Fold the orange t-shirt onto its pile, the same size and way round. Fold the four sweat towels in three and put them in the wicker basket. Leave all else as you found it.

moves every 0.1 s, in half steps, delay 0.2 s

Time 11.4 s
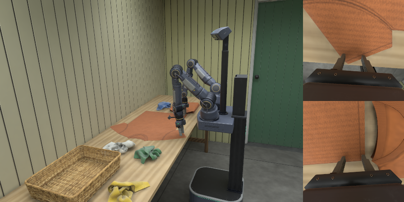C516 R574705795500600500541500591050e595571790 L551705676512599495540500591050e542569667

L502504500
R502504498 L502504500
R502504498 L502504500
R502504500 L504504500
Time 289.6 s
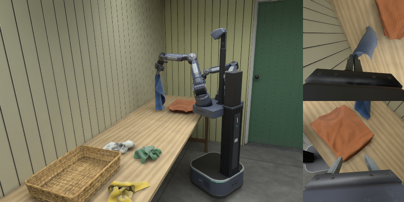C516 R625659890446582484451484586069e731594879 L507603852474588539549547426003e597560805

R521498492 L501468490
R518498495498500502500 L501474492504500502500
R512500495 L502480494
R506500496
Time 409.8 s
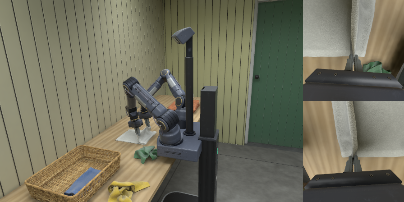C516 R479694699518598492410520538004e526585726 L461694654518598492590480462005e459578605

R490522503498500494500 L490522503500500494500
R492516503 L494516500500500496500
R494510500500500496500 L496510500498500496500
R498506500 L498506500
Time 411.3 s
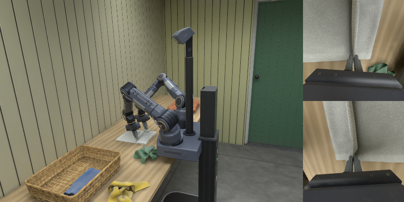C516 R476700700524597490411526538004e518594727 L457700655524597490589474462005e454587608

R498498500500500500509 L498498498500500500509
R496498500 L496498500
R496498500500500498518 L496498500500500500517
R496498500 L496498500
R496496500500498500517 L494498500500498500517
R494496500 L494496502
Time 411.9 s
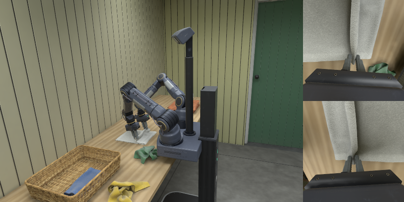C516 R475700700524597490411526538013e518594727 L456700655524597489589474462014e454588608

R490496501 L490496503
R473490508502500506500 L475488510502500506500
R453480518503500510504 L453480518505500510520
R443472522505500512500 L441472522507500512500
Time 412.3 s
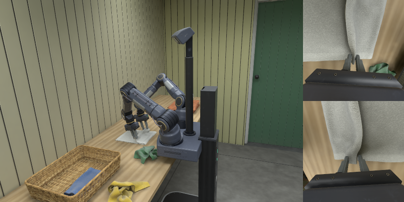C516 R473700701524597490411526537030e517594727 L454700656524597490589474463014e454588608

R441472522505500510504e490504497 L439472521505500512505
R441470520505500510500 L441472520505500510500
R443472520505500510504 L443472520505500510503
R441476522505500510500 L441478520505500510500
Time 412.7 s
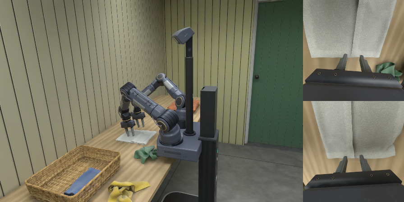C516 R462695705517598493409519538038e516594726 L443695661517598493591482462039e454588607

R443484522505500510500 L443484520503500510500
R441496520503502510500 L443496522503500508500
R441506516503500508500 L444506524503500508500
R443516516502500506500 L446516524502500506500
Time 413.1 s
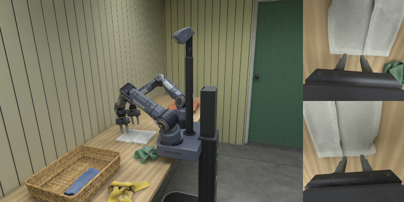C516 R450691710511599495408512538042e512595724 L431691665511599495592488462042e453589608

R445522512502500506500 L450522524502502506500
R459520509 L461520517502500504500
R472514504502500504500 L475516512502500504500
R488506503 L488506505
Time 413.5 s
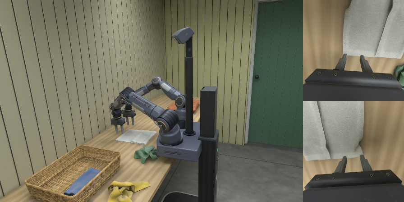C516 R438694714507600497408507539042e505601722 L420694671507600497592493461042e451598612

L498502500
hold
hold
R500516500e494522504 L496516498
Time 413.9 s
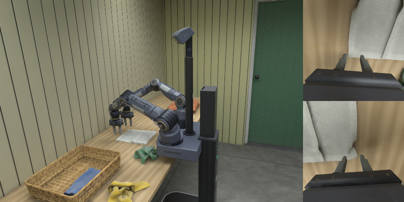C516 R434696715505600498408506539042e503604721 L416696673505600498592494461042e451602614

R498534504 L492534497
R501546508 L490546497
R500540506502500500500 L490540497
R500526504 L496526496
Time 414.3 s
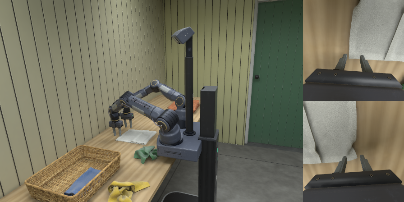C516 R434701716505600497408506539042e502607722 L415701673505600498592494461042e450605615

hold
hold
L502498498
R502498498
R502500498 L502502498
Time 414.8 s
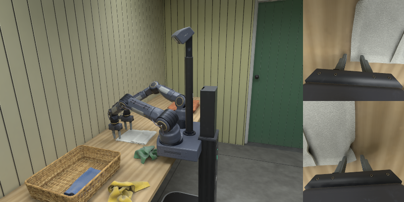C516 R434705717505600498408506539042e501611722 L414705672505600498592495461042e449609616

R502504498 L502504498
R502506498 L502504498
R502504498 L502504498
R502504498 L502504498
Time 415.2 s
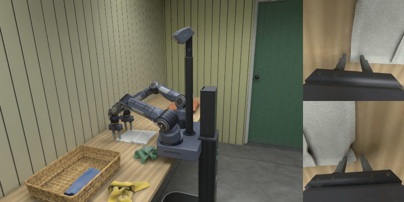C516 R434706717505600498408506539042e501611722 L414706672505600498592494461042e449610616

R502506498 L502504498
R502506498 L502504498
R502504498 L502504498
R502506498 L502504498
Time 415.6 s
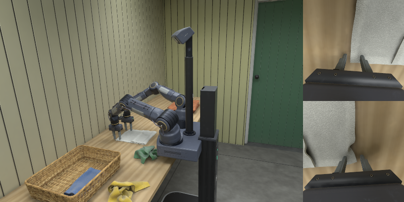C516 R434708717505600498408506539042e500612722 L414707673505600498592494461042e449611616

L502504498
L502504498
R502504498500500500494 L502504498500500500494
R504504498 L504504496
R508504495500500502488 L508504495500500502488
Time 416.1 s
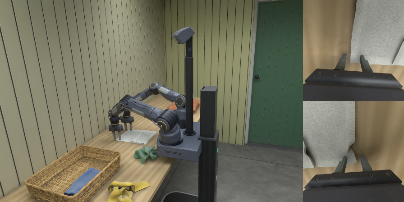C516 R434708717505600498408506539042e500612722 L414708672505600498592495461042e449611616

R510504495 L510504493
R508504495500500500492 L510504493500500500483
R510504495 L506504496
R508504495500500500494 L508504495500500500490
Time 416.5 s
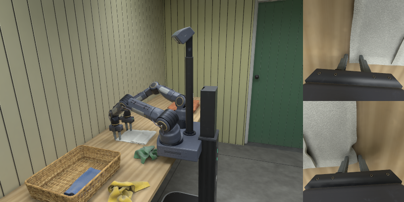C516 R435708716505600498408505539030e501612722 L415708672505600498592495461030e449610616

R510502495 L510504493500500500490
R510504495502500502491 L510504493500500502492
R514504493502500500492 L514504493500500500493
R516504493500500500495 L515504491
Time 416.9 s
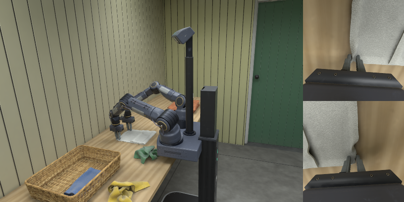C516 R436708716505600498408506539017e501611723 L416708672505600498592495461015e449609615

R514504493500500500495
R510502495500500500495
hold
R504504498 L506504498500500500500
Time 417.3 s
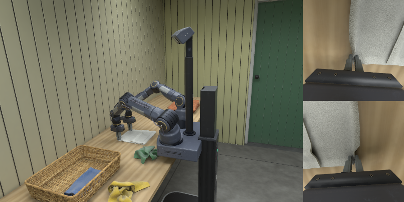C516 R438708715505600498408505539010e503609723 L418708671505600498592495461008e449607615

hold
hold
R504506498500500500490
L504506496
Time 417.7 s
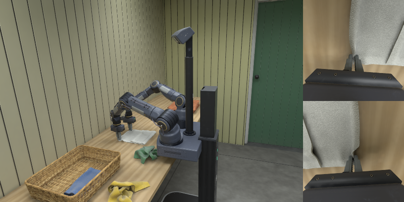C516 R438708715505600498408505539005e503609723 L418708671504600498592495461008e449607615

R504504498
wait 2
R504500498 L506500496
R506494498 L506494496500500500500
R508486495 L508486495500500502500
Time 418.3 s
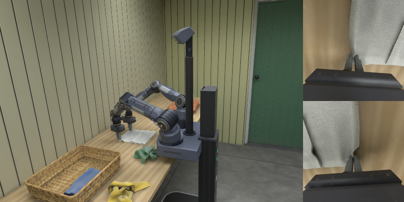C516 R438708715505600498408505539004e503609723 L418708671504600498592495461008e449607615

R508478495500500502500 L510476495
R508472493502500504500 L510468495502500504495
R510468493502500504500 L512466493502500504500
R514464493502500504500 L514464493502500504500
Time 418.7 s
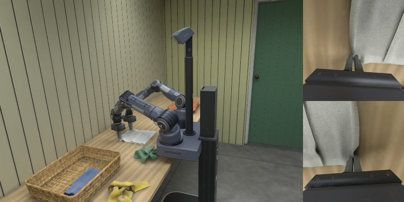C516 R439705715504600498408504539004e504607724 L419704670504600498592496461007e450603614

R518462493502500506500 L517462491500500504500
R519464491 L519462491500500504500
R519468491500500504500 L521466490502500504500
R521470488502500506500 L523468488502500506500
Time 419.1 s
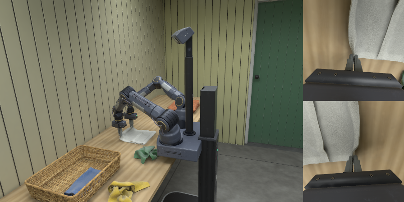C516 R442698714501600500408500539004e508600724 L422697669500600499592499461004e452595612

R525472488502500506500 L525470486502500506500
R527472486502500506500 L529470486502500506500
R531472486502500506500 L533472484502500506500
R533472484503500508500e532470500 L537474483502500506500
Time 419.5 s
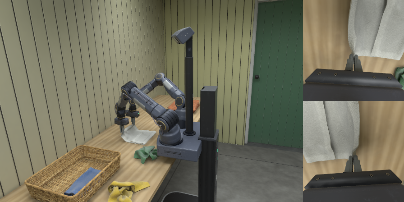C516 R447692712497600501408497539004e513593724 L427691667497600501592503461004e455587609

R535474483502500506500e534472499 L537474483502500506500
R535478483502500506500 L537478483502500506500
R537482483502500506500 L537480483502500506500
R537484483502500506500 L539484481502500506500
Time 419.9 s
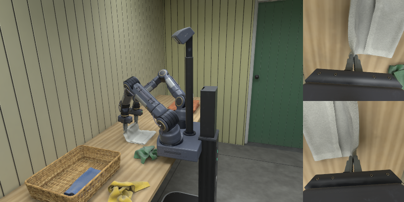C516 R453687709493600503408492539004e520586724 L434686664492600503592508461004e460578606

R537488483502500506500 L539488483503500508500
R535494483503500508500 L539494483503500508500
R535500485505500508500 L537498483505500508500
R535504485505500510500 L535504483505502510500
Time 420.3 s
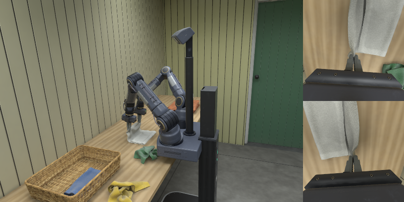C516 R461684705488599505409487539004e527579722 L442683661488599505591513462004e467571604

R535508483505500510500 L537510481505500512500
R535512483505500512500 L537514483505500512500
R535516483505500512500 L537518483505500512500
R535518485505500510500 L535520483505500510500
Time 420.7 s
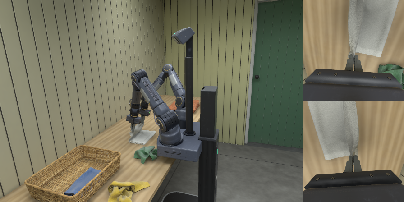C516 R468685703481598508410480538004e531574719 L449684657481598508590521462004e474566605

R531520486505500510500e500500500 L533522486505500510500
R529522486505500510500e496506506 L529522486503500510500
R527522488503500508500e495512510 L527524488503500508500
R523522488502500506500 L525526488503500508500
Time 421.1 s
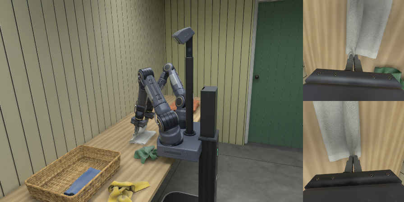C516 R474690700474596511412472537004e532572717 L456689655474596511588528463004e484564611

R521524490502500506500 L523526488502500506500
R519524491502500506500 L519524491502500506500
R515522491502500506500 L515524491
R512520493502500504500 L514524493502500504500
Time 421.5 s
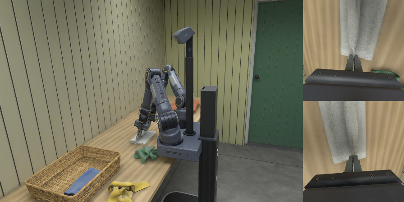C516 R479695698470595513413467537004e531575720 L461694653470594513587533463004e496566620

R510520493502500504500 L512522493502500504500
R508516493502500504500 L510518495502500504500
R508512495502500504500 L508514495
R506508496 L506510496500500502500
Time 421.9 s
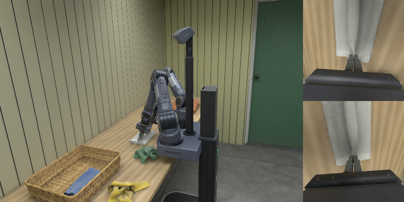C516 R481699697467594514414465536004e530581725 L464699652467593514586536464004e506571628

R504506496 L504506496500500502500
L502504496
hold
hold
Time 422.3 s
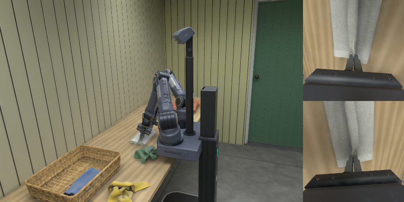C516 R482701696466593514414463536004e530585727 L464701651466593514586537464004e511574631

hold
R504500498500500502510 L504498498500500500510
R506500496 L506498498
R510498495500498500500 L510498495502498502500
R510496493500498500510 L510496493502498502518
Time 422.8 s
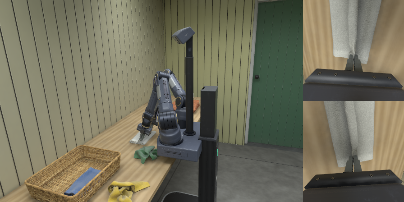C516 R483701696466593514414463536005e530585728 L465701651466593514586537464004e511574631

R512496495500498500500 L512496493
R510498493500498500508 L510498493500498500508
R510498493 L510498493
R514498493500498498500 L514496493500498498500
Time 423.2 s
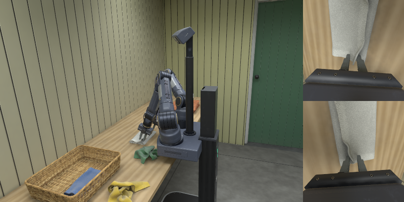C516 R484701696466593514414463535028e531585728 L467701650465593514586537465028e515574631

R529494488497498492500 L529494488497498490500
R541488483495500484500 L543490483495500484500
R537482485493500480500 L537482483493500480500
R521476490492502479508 L519476491492502479508
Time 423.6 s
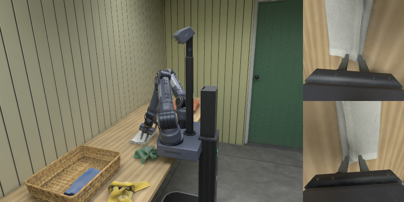C516 R489701694469594512412467534030e532584728 L471700649469594512588533466030e514572630

R502464498493502480500 L496464502493502480500
R484456499493504482513e511450455 L483456509493504480513
R474460504493504482500e511478481 L473460514493502480500
R470472506493502480504 L465472517493502480510
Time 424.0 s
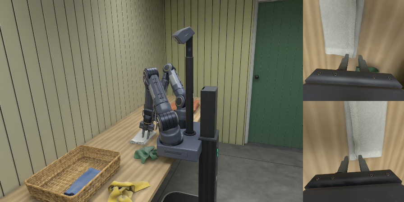C516 R492695693483598507409481537038e532572718 L473695648483598507591519463031e493565617

R461484513493500480500 L455484521493502482500
R451492516493500482505 L449492522493502482504
R443494518491500483500 L446494524493500482500
R441496518493500482500 L444496524493500482500
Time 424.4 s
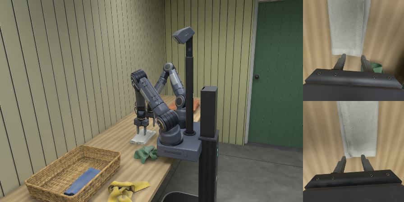C516 R484690695496600502408495539052e532570717 L466689652496600502592505461052e473566605

R443502520495500484500 L446504524495500486500
R447510520495500488500 L449512522497500490500
R455520517495500492500 L457520521497500492500
R461526517498500494500 L463524519498500494500
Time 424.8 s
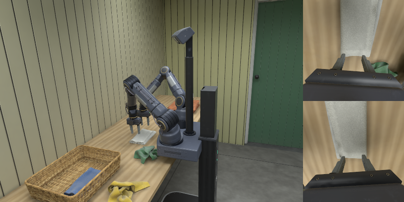C516 R472690700508600497408508539052e525579721 L454690657508600497592492461052e461575603

R471522512500500496500 L473524514498500496500
R480516507500500498500 L480518507498500496500
R490508503 L490510503
hold
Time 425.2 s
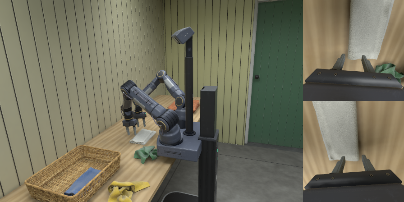C516 R464695703512599495409513538052e517587723 L447694661512599495591487461052e455584606

hold
R502510498 L500510498
R500522500 L500520500
R500526500500502498500 L500526500
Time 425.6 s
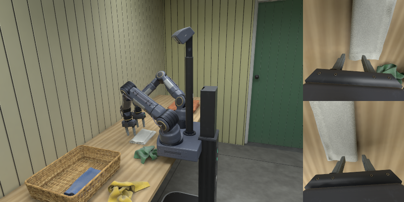C516 R463695704512599495409513538052e516588723 L446695661513599495591486461052e454586607

R500526498 L502526498
R500524498e490522507 L502524498
R500518498e492520507 L502520498502498502500
R500510500 L500512498
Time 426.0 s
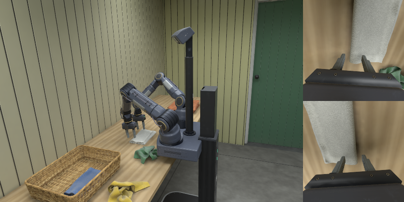C516 R463701704513599494409514539052e513592723 L446701662513599494591486461052e453589609

R500502498 L502504498500500500500
hold
hold
R502498498
